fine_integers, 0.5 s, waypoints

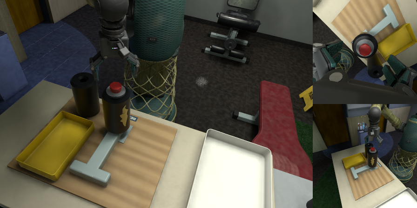R 848 -90 325, 1 0 -100, 32 -95 0, 112. Camera 1414 43 778, -71 2 -71, -7 99 9
84833,-9007,32520,-30998,-5029,-103,11198

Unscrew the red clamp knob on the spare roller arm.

84699,-9106,29157,-30944,-5034,-96,7197
